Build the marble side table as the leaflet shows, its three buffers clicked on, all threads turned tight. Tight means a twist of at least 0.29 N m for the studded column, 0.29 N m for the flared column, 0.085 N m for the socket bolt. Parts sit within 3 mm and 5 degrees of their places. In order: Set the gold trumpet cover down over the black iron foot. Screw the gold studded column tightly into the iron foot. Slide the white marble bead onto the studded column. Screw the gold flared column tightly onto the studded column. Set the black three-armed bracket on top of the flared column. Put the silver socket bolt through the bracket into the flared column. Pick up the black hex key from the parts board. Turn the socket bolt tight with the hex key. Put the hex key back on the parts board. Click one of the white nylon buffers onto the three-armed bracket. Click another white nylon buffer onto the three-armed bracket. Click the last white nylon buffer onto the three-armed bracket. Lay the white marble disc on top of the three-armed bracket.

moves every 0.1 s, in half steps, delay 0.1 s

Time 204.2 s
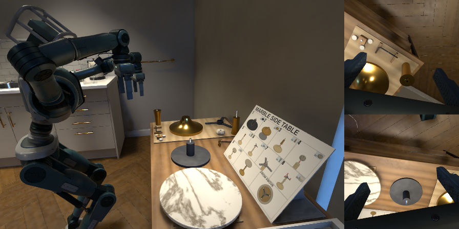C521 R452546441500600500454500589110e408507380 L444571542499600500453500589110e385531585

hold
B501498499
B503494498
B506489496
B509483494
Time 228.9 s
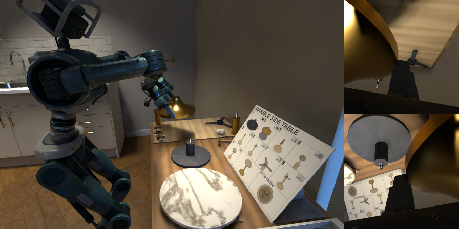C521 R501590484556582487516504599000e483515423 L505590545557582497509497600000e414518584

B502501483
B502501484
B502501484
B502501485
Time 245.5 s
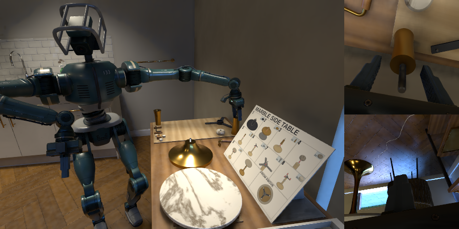C521 R398610392511582444598500518000e330530401 L596613524516599502490500599065e518544547

L500508500
L500502500
hold
L500500500500500500460
L500500500500500500460
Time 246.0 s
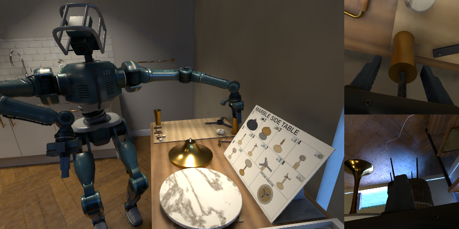C521 R398610392511582444598500518000e330530401 L596615524516599502490500599065e518544547

L500502500500502500460
L500502500500500500460
L500500500500500500460
L500500500500500500490
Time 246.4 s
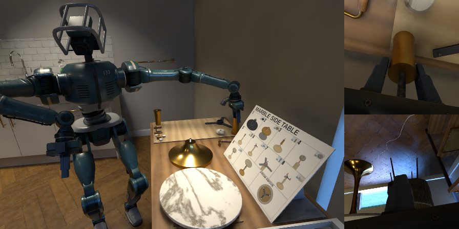C521 R398610392511582444598500518000e330530401 L596615524516599502490500599040e518545547

L500500500500500500490
L500500500500500500490
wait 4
L499490499
L499478499
L500458500
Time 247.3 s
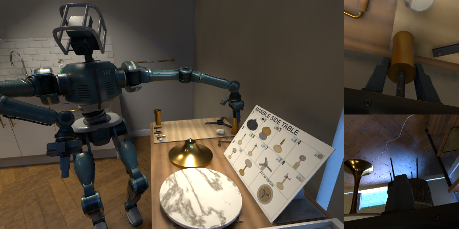C521 R398610392511582444598500518000e330530401 L596613524516599502490500599040e518544548

L499442501
L497434497500498500500
L492436494499494499500
L476448487497484500500
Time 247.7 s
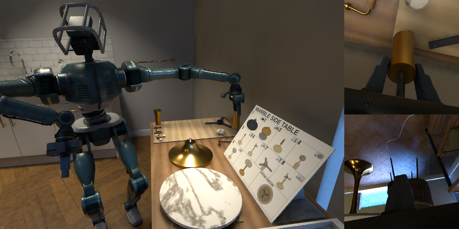C521 R398610392511582444598500518000e330530401 L596602523516599502489500599040e518541550

L458460477494470500500
L438474462492456500500
L420486452490444498500
L413490448489438500500
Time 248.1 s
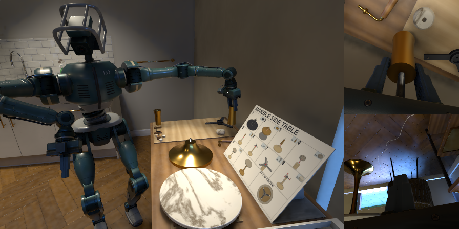C521 R398610392511582444598500518000e330530401 L582594516517599502457505590040e515540562

L410492448489438500500
L409492446489438500500
L409492446489436500500
L409492446489436503500
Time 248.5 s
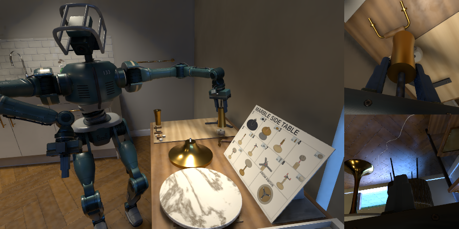C521 R398610392511582444598500518000e330530401 L563592504517599502421513560040e513541566

L409494446489436503500
L410494445490442501500
Re501500501 L410492445492450500500e509488478
L410492448497476503500
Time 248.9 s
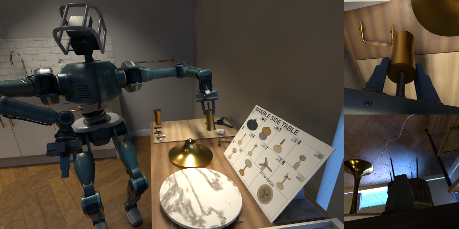C521 R398610392511582444598500518000e330530401 L545591494516599502404515524040e513540565

L407492448504502504500
L407494448513528507500
L410492448514546509500
L414492452514552509500e512476435
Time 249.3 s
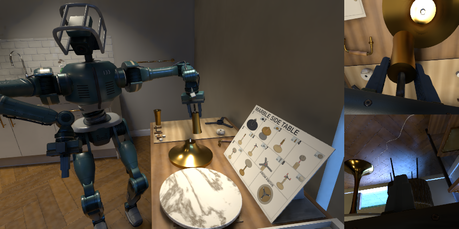C521 R398610392511582444598500518000e330530401 L523590481512599507407509537040e517536552

L423494458514550509500
L444494468511536506500
L462496478507524504500
L482496490503512503500
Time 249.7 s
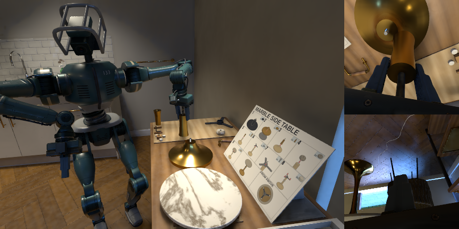C521 R398610392511582444598500518000e330530401 L510589474510599512422501562040e519533541

hold
hold
hold
L510498493
L520498486
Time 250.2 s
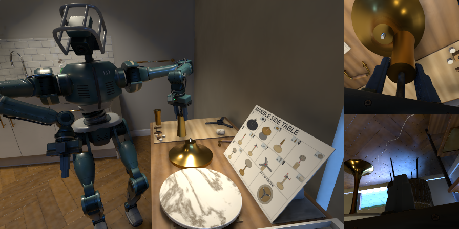C521 R398610392511582444598500518000e330530401 L509589473510599512423500563040e519532540

L533498479
L540498475
L536500477
L527504482
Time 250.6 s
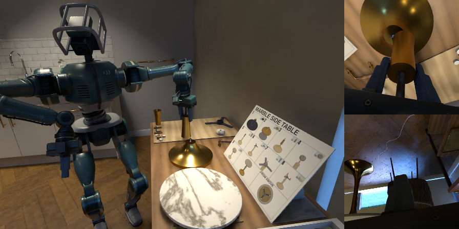C521 R398610392511582444598500518000e330530401 L517589468510599512423500563040e519532536

L517508489
L506510494
L501510499
L500508500
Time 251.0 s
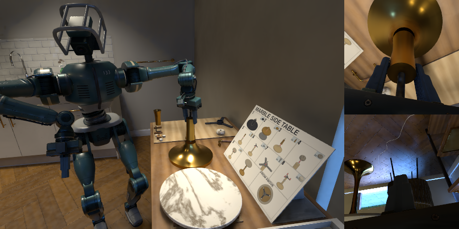C521 R398610392511582444598500518000e330530401 L520591466510599512423500563040e519533534

hold
hold
hold
L500504500
L500512500500508500500
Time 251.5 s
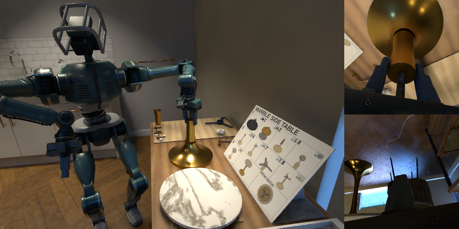C521 R398610392511582444598500518000e330530401 L520592466510599512423500563040e519534534

L501508499500548500500e500498508
L503502497500588500500e500496517
L503502497501606499500
L501502496501610499500
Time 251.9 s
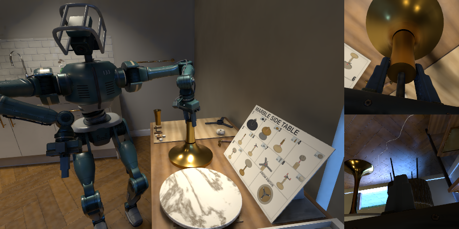C521 R398610392511582444598500518000e330529401 L520594466514599507459500591040e519534538

L501502496501612499500
L501502496501612499500e498506530
L500502497501612499500
L499502496501612499500
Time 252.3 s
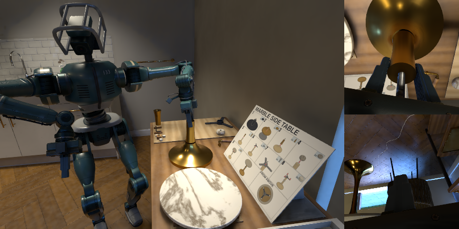C521 R398610392511582444598500518000e330529401 L520594465514599493542500591040e519535544

L497502497501612499500e497502520
L497502497501612499500
L499502499503614497500
L497502500503612497500
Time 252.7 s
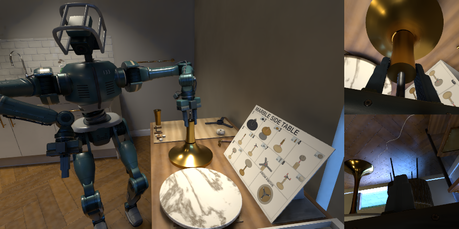C521 R398610392511582444598500518000e330529401 L519594464504599485596501528040e518536548

L497502500500610497500
L496502501500612497500e500494492
L497502503500612497500
L497502503500612497500
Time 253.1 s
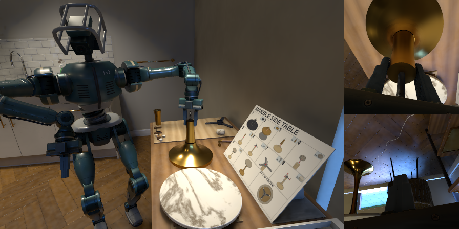C521 R398610392511582444598500518000e330530401 L518594464491599487584501446040e518536546

L499502504500612497500
L499502504500614497500
L501502504500614497500e502492473
L501502504500612497500
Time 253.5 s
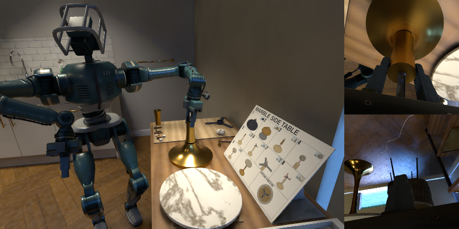C521 R398610392511582444598500518000e330530401 L518594465483599498514501401040e519536540

L501502504499612496500
L503502503500612497500
L503502503500610497500e500496480
L503504503500604497510
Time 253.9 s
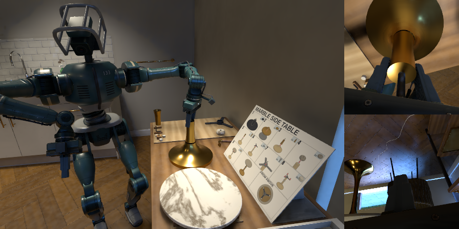C521 R398610392511582444598500518000e330530401 L518594466488599510434500425040e519536535

L503504503501568499509
L501502501500530500500
hold
hold
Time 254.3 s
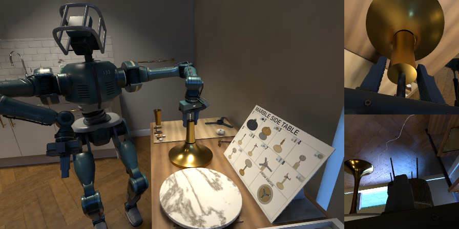C521 R398610392511582444598500518000e330530401 L518594467493599514409500458049e519536534

hold
L500500500500500500500
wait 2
L499500499500454500500
L497500497500406500500e500498511
L497500497500392500500
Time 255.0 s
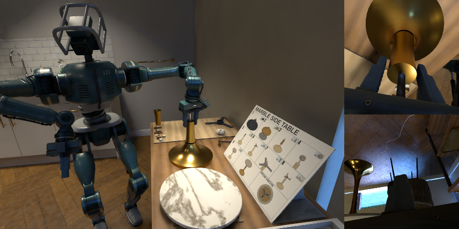C521 R398610392511582444598500518000e330530401 L518594466490599512422500438049e519536535

L499498496499392499500
L499500496499392499500
L499500496499390499500e498500527
L501500496500390497500
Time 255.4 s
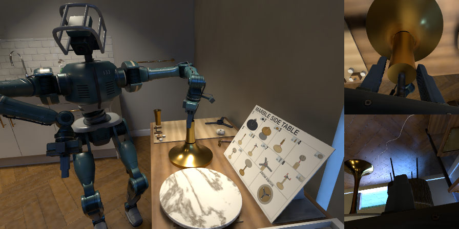C521 R398610392511582444598500518000e330530401 L518594465486599501493500400049e519536540

L503500497500390497500
L503502497500392497500e497494520
L503500497501390496500
L501498499503390497500
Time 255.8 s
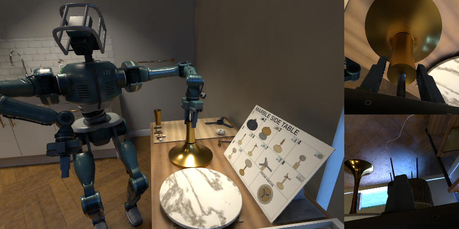C521 R398610392511582444598500518000e330530401 L518594465492599492570500429049e519536545

L503500500503390500500
L504500501503390500500
L504500501504390501500
L501500501504390501500e502494490
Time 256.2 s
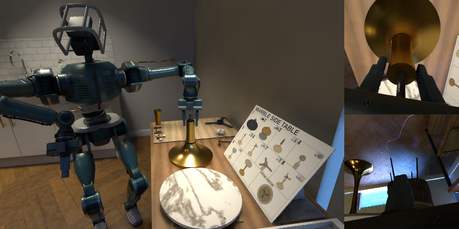C521 R398610392511582444598500518000e330530401 L519594465501600491600500505049e519536544

L500500500503392503500
L499502501503390503500e500490489
L501502501503390503500
L501498501501392504500
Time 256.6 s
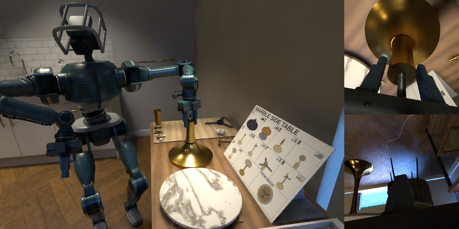C521 R398610392511582444598500518000e330530401 L519595465504600497563500578049e519534541

L499498501499390504500
L499500501499390504500e500494494
L499502501499390504500
L500500500499390504500
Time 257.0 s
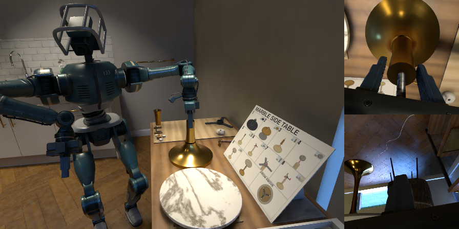C521 R398610392511582444598500518000e330530401 L519594465503600500495500600049e519534540

L500500500497392506500
L499500499497390503500e500498503
L500500500499398501460
L500500500500434500460
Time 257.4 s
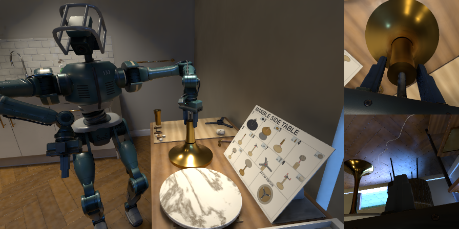C521 R398610392511582444598500518000e330530401 L519594465500600500422500563049e519534540

L501502501500472500460
L500500500499492499460
hold
hold
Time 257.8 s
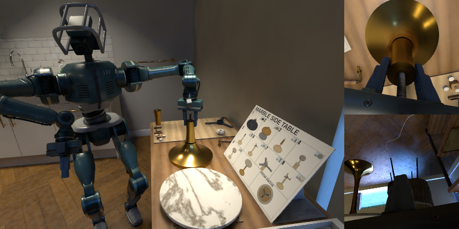C521 R398610392511582444598500518000e330529401 L519594465500600500407500536040e519534540

hold
hold
L500500500500548500500
L500500500501598499500e500500500
L500500500501612499500
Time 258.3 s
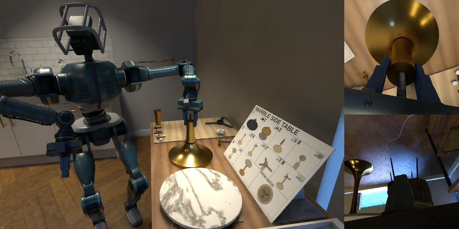C521 R398610392511582444598500518000e330530401 L519594465500600500425500567040e519534540

L500500500501616499500e500500500
L500500500500616500500
L500500500501616499500
L500500500501616499500e500498500
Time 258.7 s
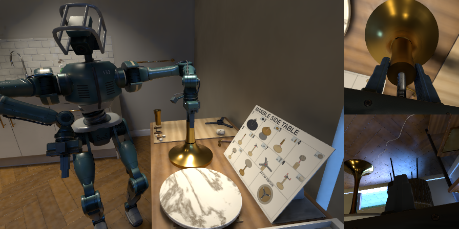C521 R398610392511582444598500518000e330530401 L519594465500600500504500600040e519535540

L500500500501614499500
L500500500501614499500
L500500500501614499500e500500500
L500500500501614499500
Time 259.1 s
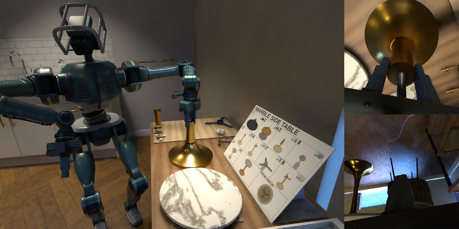C521 R398610392511582444598500518000e330529401 L519594465500600500580500561040e519535541

L500500500501616499500
L501500501501616499500e500500500
L501500501501614499500
L501500501501616496500
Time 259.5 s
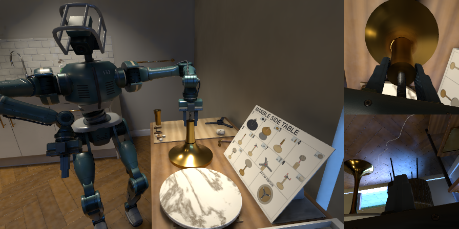C521 R398610392511582444598500518000e330530401 L519594465499600500597501477040e519535541

L501500501501616496500e500498500
L501500501500616497500
L501500501500614497500
L501500501500616497500e500500500
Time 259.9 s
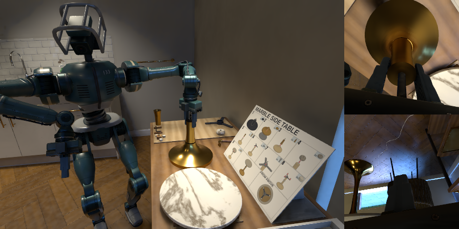C521 R398610392511582444598500518000e330529401 L519595465499600500544501410040e519536540

L503500500500614497500
L501500499500616497500
L501500499500616497500e500500503
L501500501499614499500
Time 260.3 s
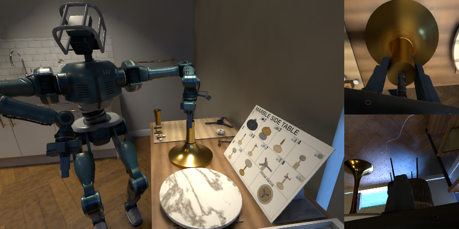C521 R398610392511582444598500518000e330529401 L519595465500600500459500409040e519536540

L501500501500616500500
L500500500501614499500e499494499
L500500500501606499510
L501500499501570499509
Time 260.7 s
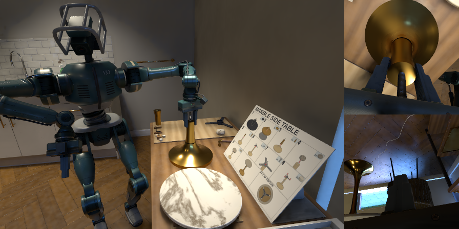C521 R398610392511582444598500518000e330530401 L519595465500600500404500471040e519536541

L500500500501530499500
L500500500500508500500
hold
hold
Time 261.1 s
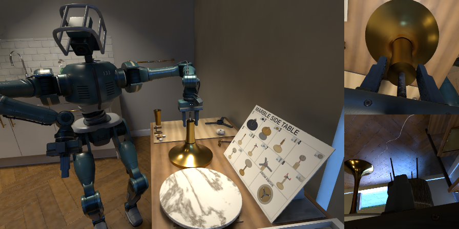C521 R398610392511582444598500518000e330530401 L519595465500600500401500484049e519536540

hold
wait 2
L500500500500450500500
L500500500500402500500
L500500500500386500500
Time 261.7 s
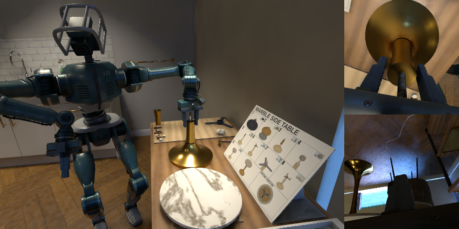C521 R398610392511582444598500518000e330530401 L519595465500600500413500450049e519536540

L500500500500384500500e500494500
L500500500500384500500
L500500500497382500500
L500502500497384500500
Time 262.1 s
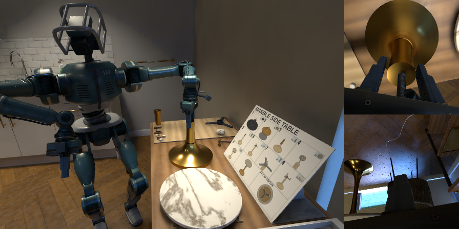C521 R398610392511582444598500518000e330530401 L519595465500600500485500401049e519536541

L500500500500384500500e500496500
L500500500501384501500
L500500500499384501500
L500500500499384501500e500498503
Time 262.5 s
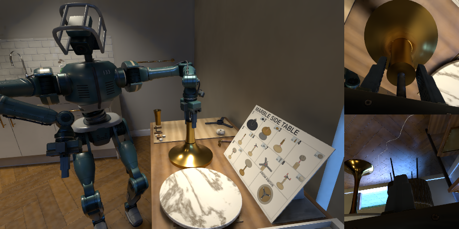C521 R398610392511582444598500518000e330529401 L519595465500600500567500426049e519536540

L500500500500384500500
L500500500500384500500
L500500500499382501500e499494501
L500500500499384501500
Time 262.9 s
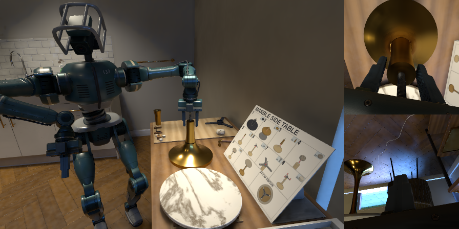C521 R398610392511582444598500518000e330530401 L519595465500600500600500506049e519535540

L500498500500384500500
L500500500500384500500
L500500500497384500500e500498500
L499500501499382501500
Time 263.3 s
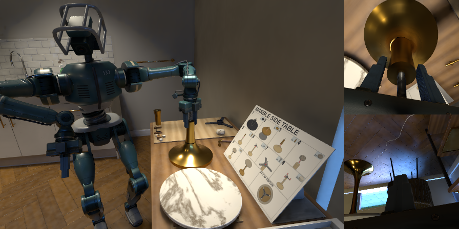C521 R398610392511582444598500518000e330529401 L519595465500600500558500582049e519535540

L500500500499384501500
L500502500500386500500e500498500
L500500500500384500500
L500500500499384501500
